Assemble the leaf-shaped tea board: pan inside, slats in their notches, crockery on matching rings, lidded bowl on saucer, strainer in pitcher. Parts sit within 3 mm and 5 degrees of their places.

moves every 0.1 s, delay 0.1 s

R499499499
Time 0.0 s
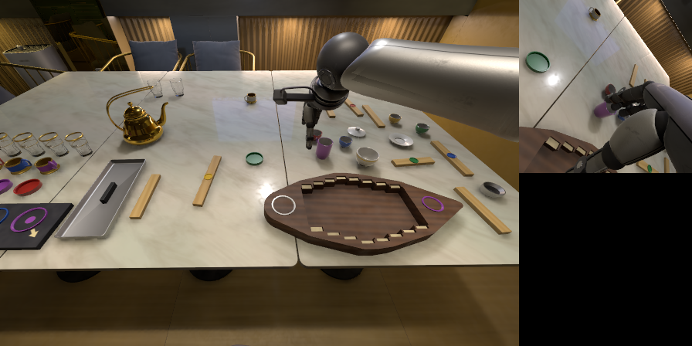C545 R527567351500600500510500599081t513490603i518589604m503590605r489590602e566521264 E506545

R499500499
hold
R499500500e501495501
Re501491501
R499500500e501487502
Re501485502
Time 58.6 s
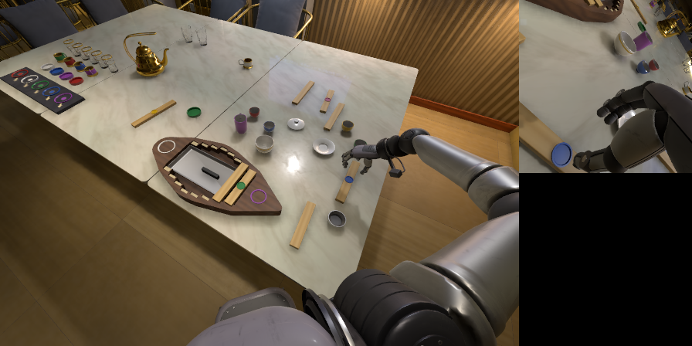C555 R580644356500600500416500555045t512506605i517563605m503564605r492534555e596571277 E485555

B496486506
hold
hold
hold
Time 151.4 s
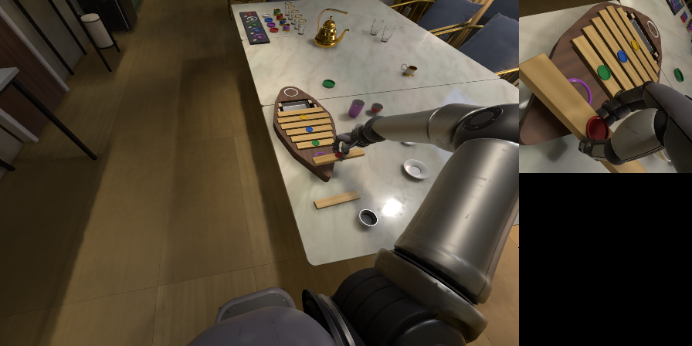C555 R572643370504599487474513596028t514519605i518560606m503560606r492534555e579549297 E485555

hold
B504501500
B511501499
B521503497
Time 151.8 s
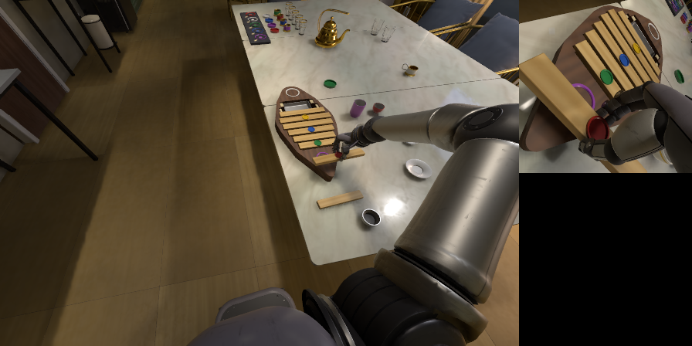C555 R571643370503599488474513596028t514519605i518560606m503560606r492534555e577549297 E485555

B531505496
B540506496
B547507495
B553508493
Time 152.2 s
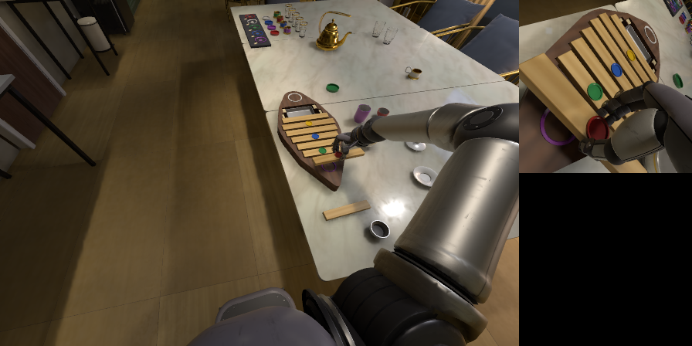C555 R571643370503599488474513596028t514519605i518560606m503560606r492534555e578549295 E485555

B559508492
B563508492
B566509492
B568510492
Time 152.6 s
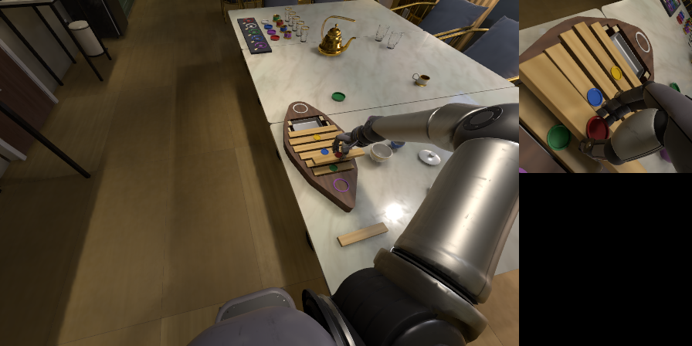C555 R571643370503599488474513596028t514519605i518560606m503560606r492534555e579549294 E485555

B568510492
B567509492
B564509492
B560508493
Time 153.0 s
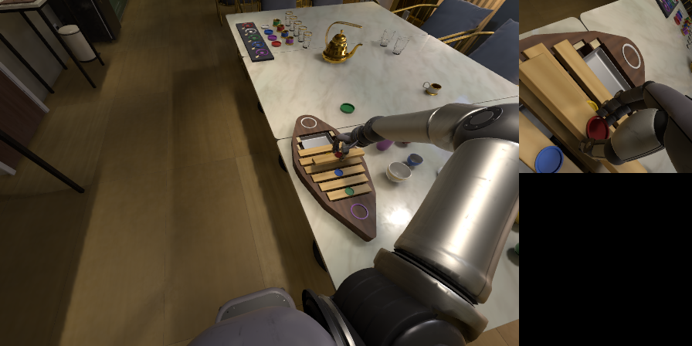C555 R571643370503599487474513596028t514519605i518560606m503560606r492534555e579549293 E485555

B554508494
B548507494
B541506495
B533504496
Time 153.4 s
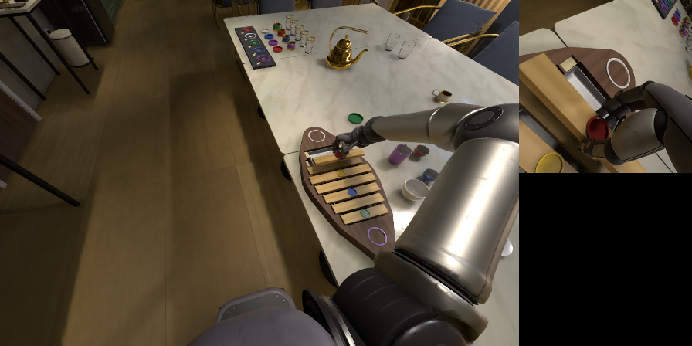C555 R571643370503599487474513596028t514519605i518560606m503560606r492534555e579549294 E485555

B524503497
B515502498
hold
hold
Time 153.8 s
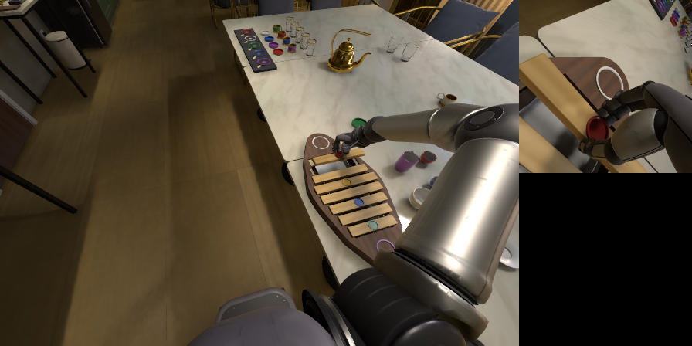C555 R571643369503599487474513596028t514519605i518560606m503560606r492534555e578549295 E485555

hold
hold
hold
R499507500
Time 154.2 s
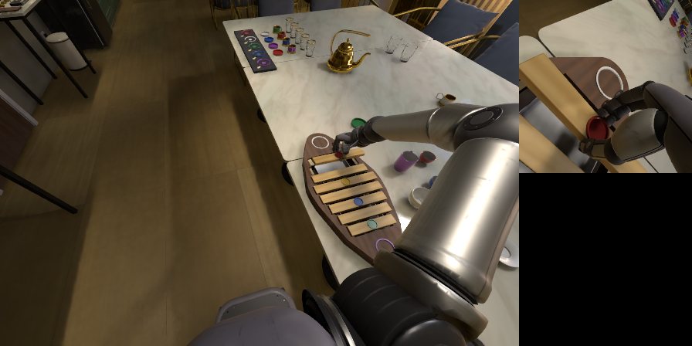C555 R571643370503599488474513596028t514519605i518560606m503560606r492534555e577549297 E485555

R499514499499499499500
R500521499499498499500
R499523500499498499500
R500521500
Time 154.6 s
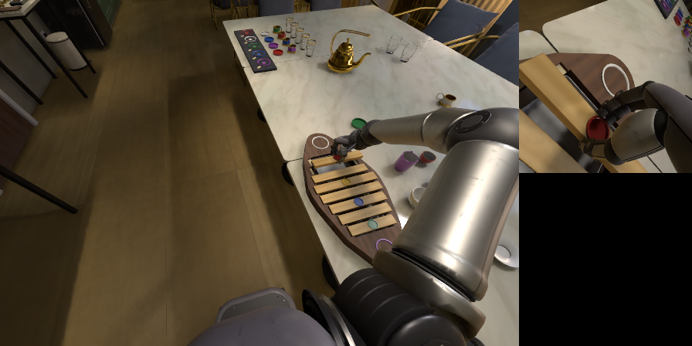C555 R571648370504599487473514595028t514519605i518560606m503560606r492534555e577551298 E485555

R499517499
R500511499
hold
hold
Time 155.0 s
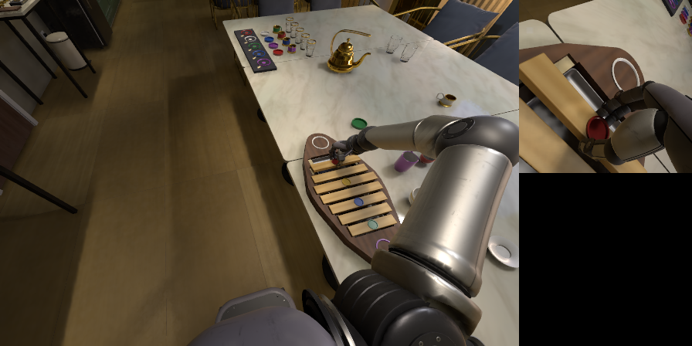C555 R571653370505599486472515595028t514519605i518560606m503560606r492534555e577556300 E485555

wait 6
R500498498
hold
hold
hold
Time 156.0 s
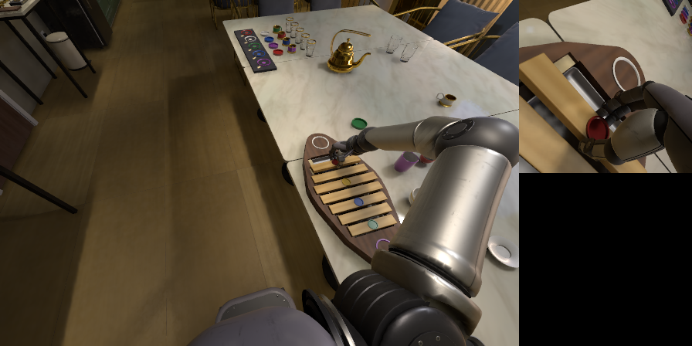C555 R571654370505599486472514595028t514519605i518560606m503560606r492534555e577556300 E485555

hold
R498500499499499500500
R498501499
R498504499
R499506500
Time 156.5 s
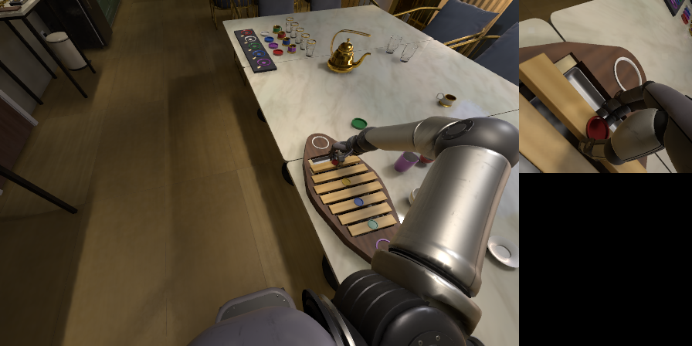C555 R571654370505599486472515595028t514519605i518560606m503560606r492534555e577557300 E485555

hold
R500503500
hold
hold
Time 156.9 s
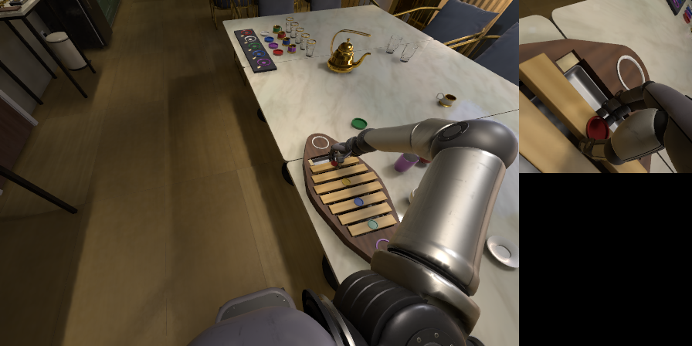C555 R571656370505599485472515595028t514519605i518560606m503560606r492534555e577558300 E485555

R499499499
hold
Rt499497500i500505500m500505500
Rt498495500
Rt498493500i500505500
Rt499494499i500505500m500504500
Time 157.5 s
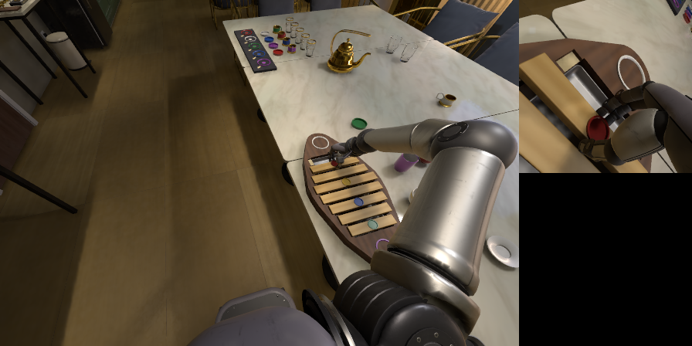C555 R571656370505599485472515595033t513518605i518563606m503563606r492534555e577558300 E485555

Ri500502500m500502500
Rm500501500
Rt500497500i500499500m500499500
Rt501499501
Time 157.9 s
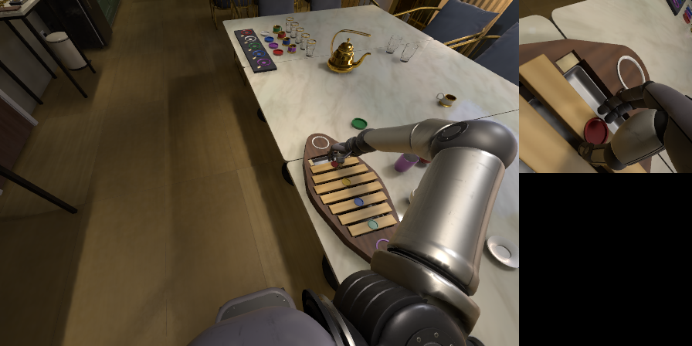C555 R571656370505599485472515595038t513516604i518567606m503566606r492534555e577558300 E485555

Ri500499500
hold
hold
hold
R499495500
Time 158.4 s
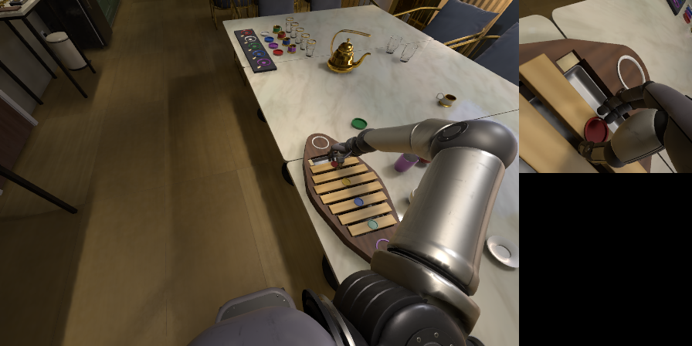C555 R571656370505599485471515595036t513517605i518566606m503565606r492534555e577558300 E485555

R498489500
R497478498501498500500
R495471493502495500500
R490473480503486502500m500501500
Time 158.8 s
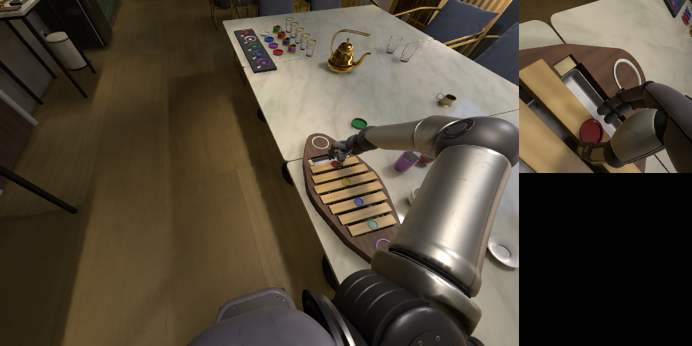C555 R571652370505599486471515594038t514515605i518566606m503565606r492534555e577556300 E485555

R484480466505477503500
R479487456506471505500i500501500
R476491453507468505500
R476493457507470505500
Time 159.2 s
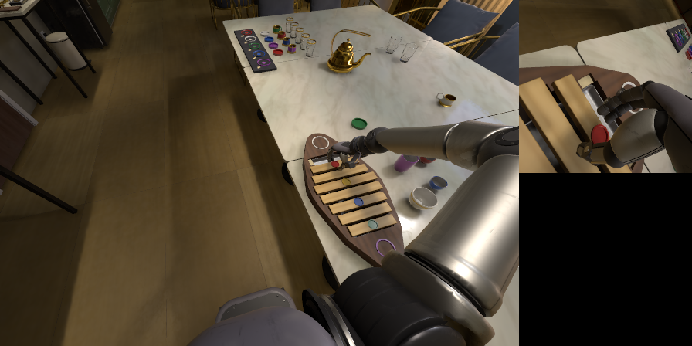C555 R567646360504600492449509585038t514515605i518566606m503566606r492534555e585552291 E485555

R477495463506473504500
R482496472504480504500
R487497481503486503500
R493498489
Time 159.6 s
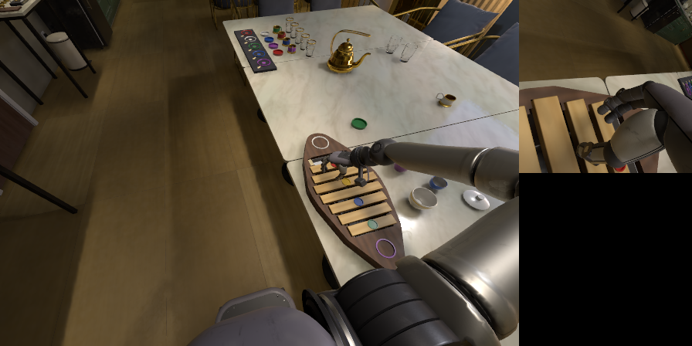C555 R560644349501600499427501568039t514515605i518567606m503566606r492534555e595556279 E485555

hold
hold
hold
hold
B499500499
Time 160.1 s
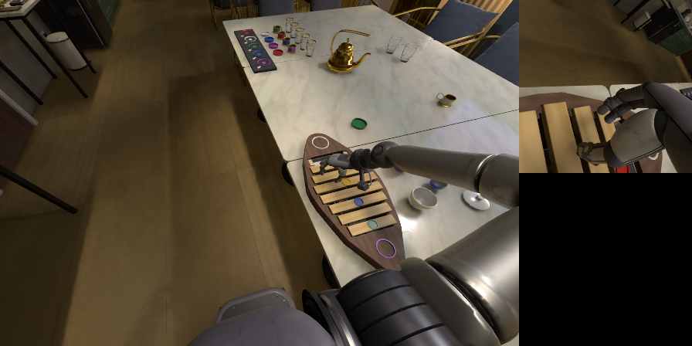C555 R559644347500600501424499565039t514515605i518567606m503566606r492534555e596557276 E485555

B494501492
B485503480
B475505465
B466507451
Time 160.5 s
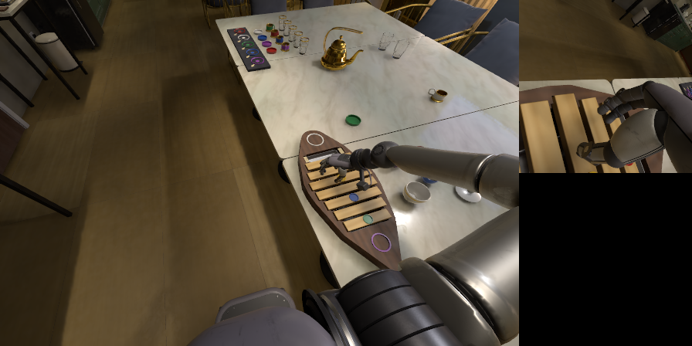C555 R559645346500600500424500565039t514515605i518567606m503566606r492534555e596557277 E485555

B458510441
B453512434
B450512429
R498499499 B450512427
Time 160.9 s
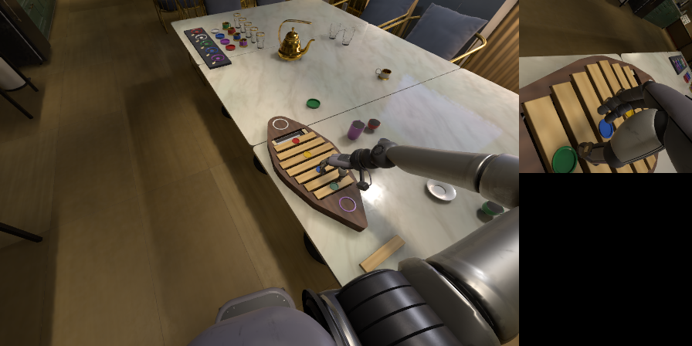C555 R559644347500600500424499565039t514515605i518567606m503566606r492534555e594557281 E485555

B451512429
B454512434
B460510443
B468507454
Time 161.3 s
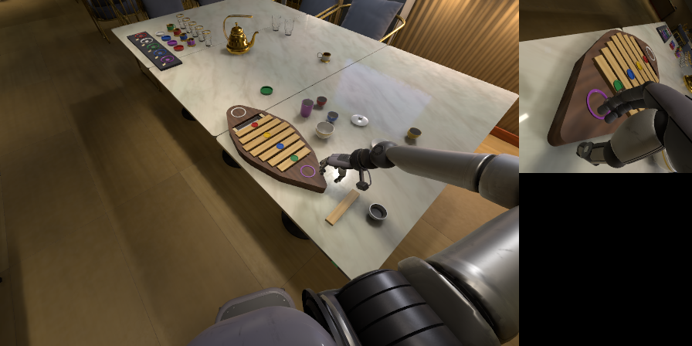C555 R559644347500600501424499565039t514515605i518567606m503566606r492534555e594557281 E485555

B477505467
B487503481
hold
hold
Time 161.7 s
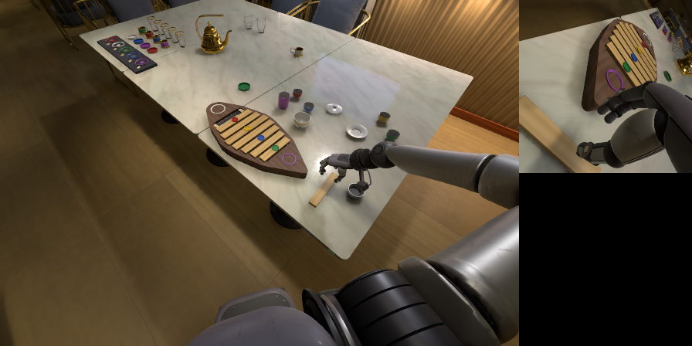C555 R559644348500600501424499565039t514515605i518567606m503566606r492534555e596558278 E485555

hold
hold
hold
hold
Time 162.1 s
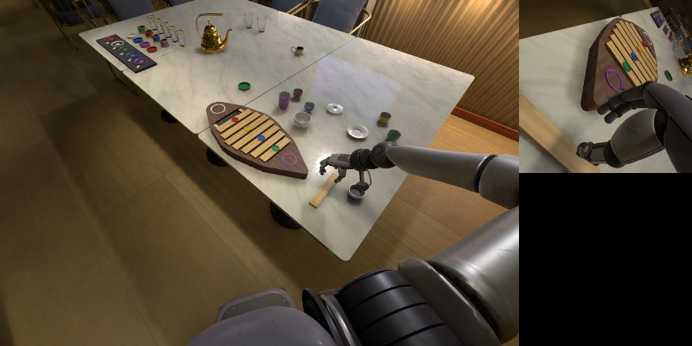C555 R559644347500600500424499565039t514515605i518567606m503566606r492534555e596557276 E485555

hold
hold
R500507500t499494499i502503499m502503499
R501516499
R502527499i502502500
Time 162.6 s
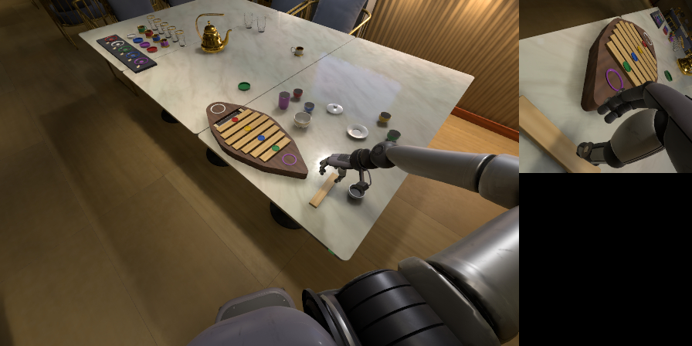C555 R559645347500600501424499565040t514514605i518567605m503567606r492534555e596558277 E485555

R502534500
R502533500
R501528499
R501517499500500500500
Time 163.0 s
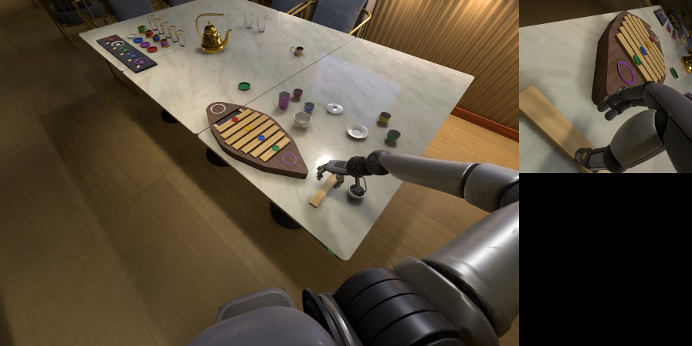C555 R559654347500600500424500565047t513509604i520569605m505569605r492534555e597565278 E485555

hold
hold
R499501499
hold
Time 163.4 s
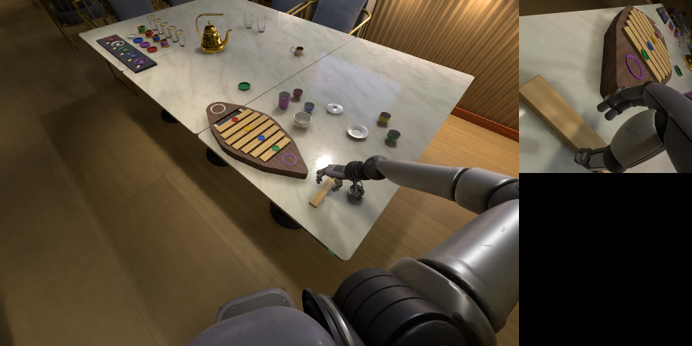C555 R560659347500600500424500565048t513509604i520569605m505569605r492534555e597568279 E485555

hold
hold
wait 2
R499506500
R499512500500499499500
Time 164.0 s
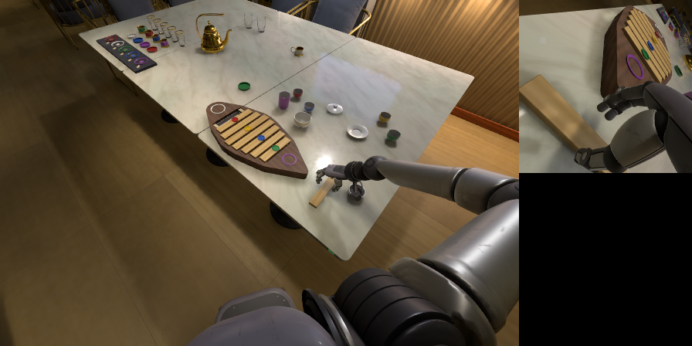C555 R560659347500600500424500565048t513509604i520569605m505569605r492534555e596568279 E485555

R500517500
R500517500
R499512500500500500500
hold
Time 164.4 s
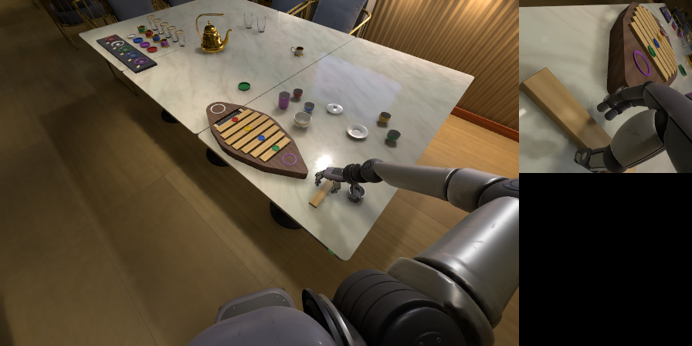C555 R560663347500600500423500564048t513509604i520569605m505569605r492534555e595570282 E485555

hold
hold
hold
hold
Rt501511500i498495500m498496501
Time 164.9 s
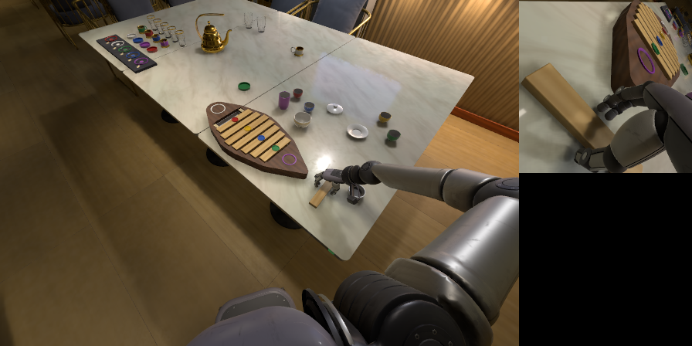C555 R560665347500600500423500564048t513509604i520569605m505569605r492534555e595571282 E485555

hold
Rt501510500i498495500m499496501
Ri499495500m500495500
Rt500503500i499495500m500495500
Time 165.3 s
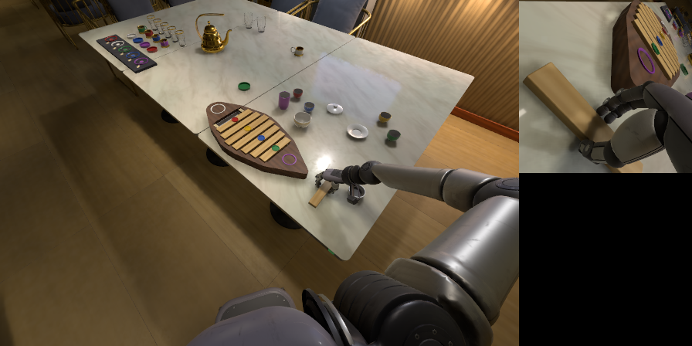C555 R560665347500600500423500564033t514519604i518564605m503565606r492534555e595571282 E485555

Ri500495500m500494499
Rt500502500i500495500m500495499
Rt500504500i500494500m500494499
Rt500506499m500494499
Rt501508499m500494499
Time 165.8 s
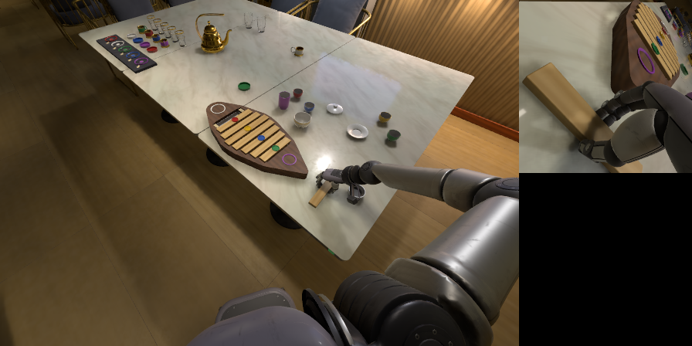C555 R560665347500600500423500564029t514518605i518560606m503560606r492534555e595571282 E485555

Rt500509499m500494498
Rt500510499m500493498
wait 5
R500500500
hold
hold
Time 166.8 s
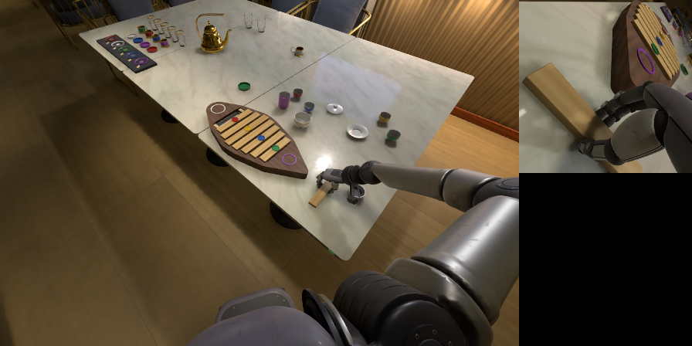C555 R560665348500600500423500564028t514519606i518559606m503559606r492534555e595571283 E485555

hold
R499492500
R499483500
R499467502500501500500e507489486
R498455505499503500500e506483486
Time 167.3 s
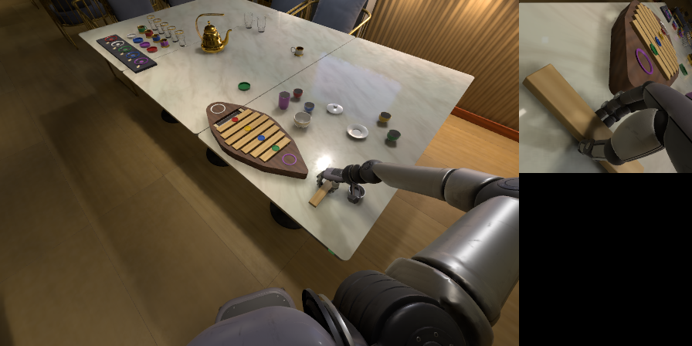C555 R560663347500600500423500564028t514518606i518559606m503558606r492534555e595570282 E485555

R496453523498511498500e493470505
R494458543496520497500
R491468559496526496500
R489477563495527496500
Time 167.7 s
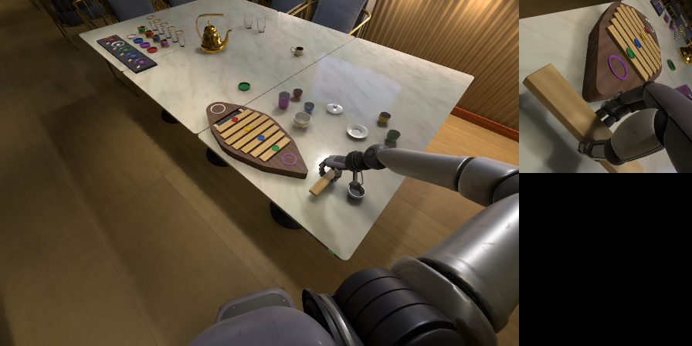C555 R559650354501600498430502571028t514518606i518559606m503558606r492534555e594562283 E485555

R488485554497523497500
R489490540498517498500
R492493523
R496496511500505500500
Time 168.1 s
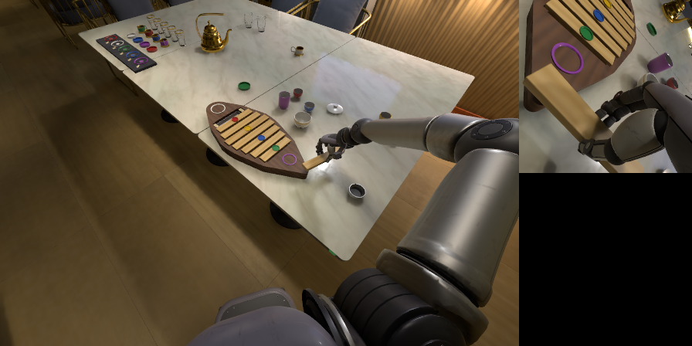C555 R557644371504600492451509587028t514518606i518559606m503558606r492534555e580553296 E485555

hold
hold
hold
hold
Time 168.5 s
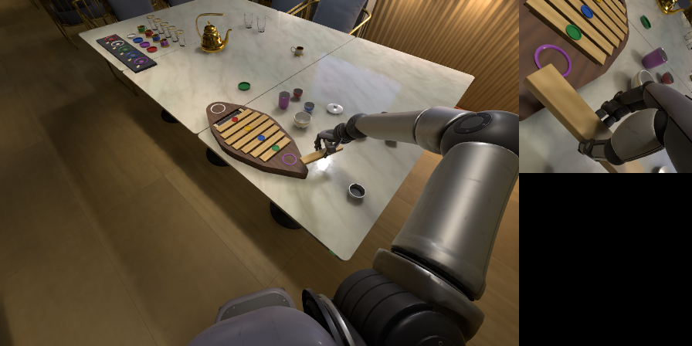C555 R556643374503600492455509589028t514518606i518559606m503558606r492534555e577553299 E485555

B505501503
B515503510
B528507518
B538510525
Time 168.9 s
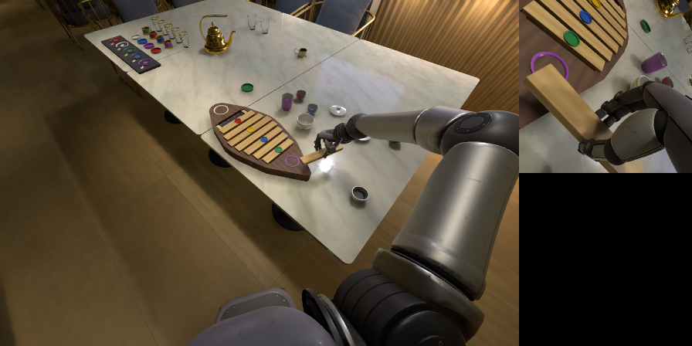C555 R556643374503600493455508589028t514518606i518559606m503558606r492534555e577553299 E485555

B547512530
B554513535
B559515538
B562516541
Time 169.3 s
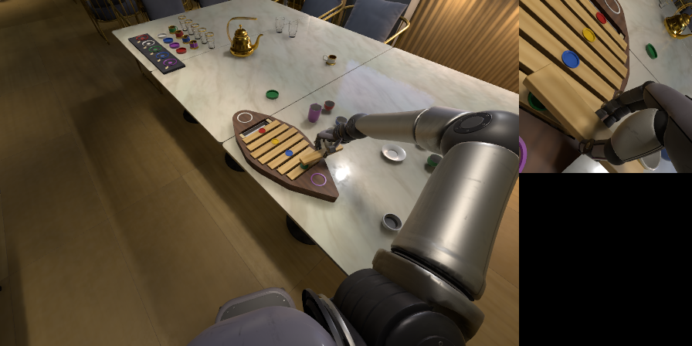C555 R556643374503600492455508589028t514518606i518559606m503558606r492534555e579553295 E485555

B563517541
B561516540
B557515537
B550513534
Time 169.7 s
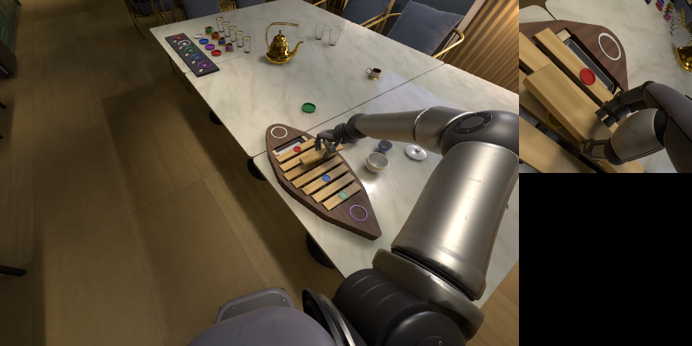C555 R556643373504600492455509589028t514518606i518559606m503558606r492534555e580553294 E485555

B542511528
B533508522
B523505515
B511502507
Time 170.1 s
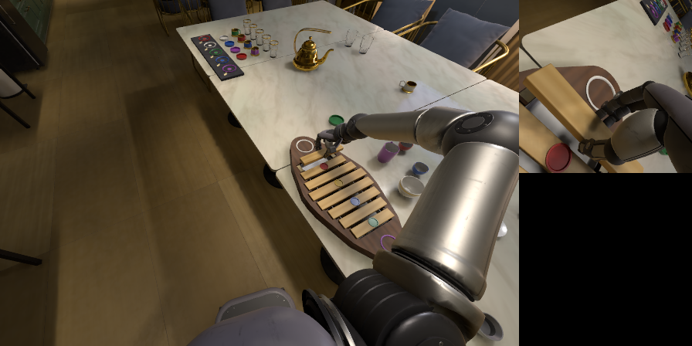C555 R557643373504600492455509589028t514518606i518559606m503558606r492534555e579553296 E485555

hold
hold
hold
hold
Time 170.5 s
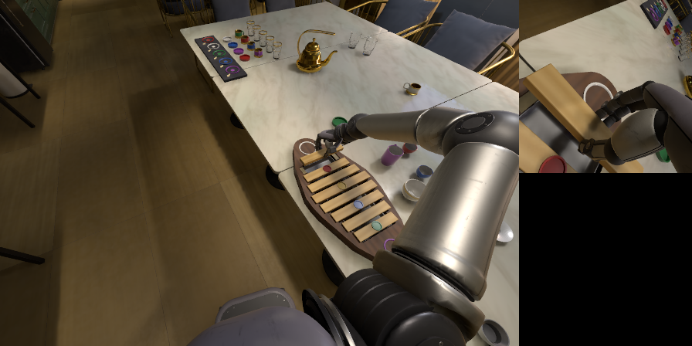C555 R556643374503600492455508589028t514518606i518559606m503558606r492534555e577553299 E485555

hold
hold
hold
R502508498499499500500
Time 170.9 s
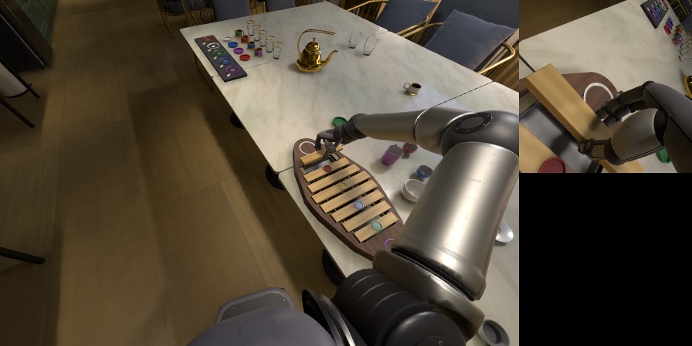C555 R556643374504600492455509589028t514518606i518559606m503558606r492534555e577553299 E485555

R504518498498498501500
R506526498498497501500
R505526499498498501500
R503519499
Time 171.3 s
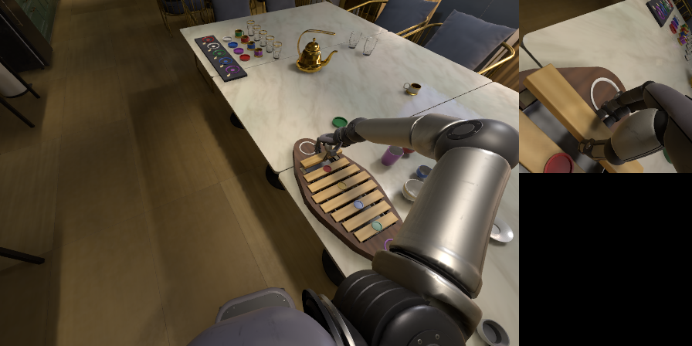C555 R557649373503599490453510588028t514518606i518559606m503558606r492534555e578557299 E485555

hold
hold
hold
hold
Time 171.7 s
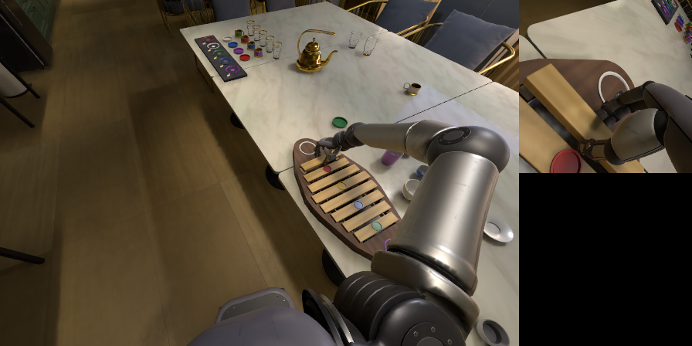C555 R558653373503599489452511587028t514518606i518559606m503558606r492534555e578562300 E485555

R500501499
R499504499
R499506500
R499506500
R499504500
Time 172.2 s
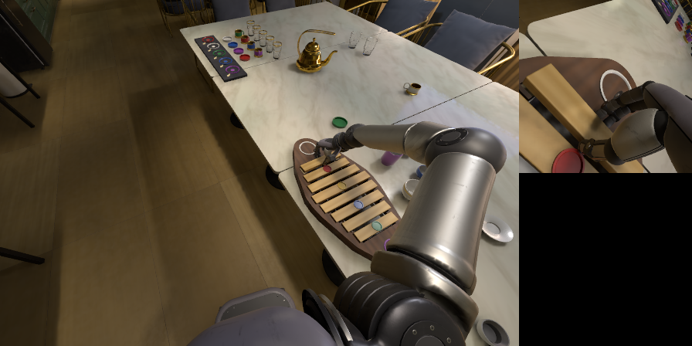C555 R558654373503599489452511587028t514518606i518559606m503558606r492534555e578562301 E485555

hold
hold
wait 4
R499498498
hold
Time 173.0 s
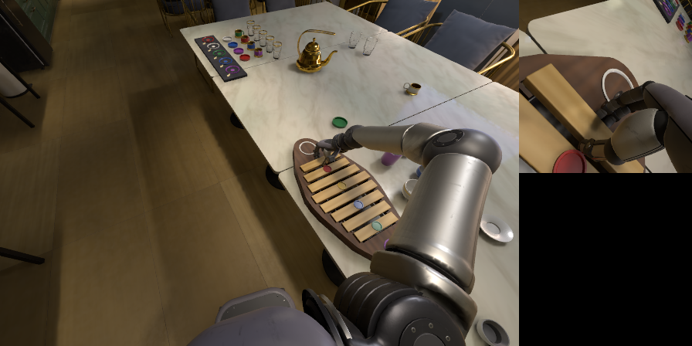C555 R558655374503599489452511587028t514518606i518559606m503558606r492534555e578564301 E485555

hold
hold
Rt499497500i500505500m500505500
Rt498495499m500504499
Rt498494499i500505500
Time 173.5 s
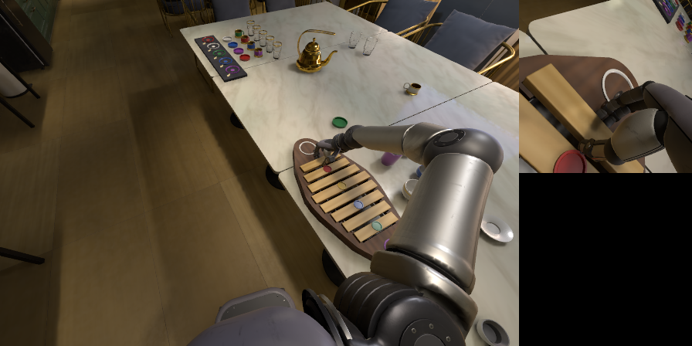C555 R558655373503599489452511587029t514518606i518560606m503559606r492534555e578563301 E485555

Rt498493499i500505500m500505500
R500499499t499493500i500502500m500504501
Rt500494501m500502501
Rt500498501i500499500
